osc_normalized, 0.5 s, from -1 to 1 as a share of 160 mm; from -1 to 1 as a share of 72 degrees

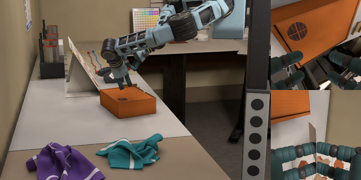R 546 87 175, 71 49 -50, 41 29 86, 0, tips 19 -4 107, 19 6 107, -19 6 107, -19 -4 106. L 454 332 149, -9 -63 -77, 45 -72 54, 36, tips 19 26 110, 19 -26 111, -19 -26 111, -19 26 111. Base. Camera -50 1961 575, 26 -93 -26, -96 -27 -2

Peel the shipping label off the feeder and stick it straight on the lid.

[-0.228, 0.660, -0.018, 0.002, -0.002, 0.033, 1.00, 0.000, 0.000, 0.000, 0.000, 0.000, 0.000, 0.000, 0.000, 0.000, 0.000, 0.000, 0.000, 0.000, 0.000, 0.000, 0.000, 0.000, 0.000, 0.35, 0.000, 0.000, 0.000, 0.000, 0.000, 0.000, 0.000, 0.000, 0.000, 0.000, 0.000, 0.000, 0.000, 0.000, 0.000]
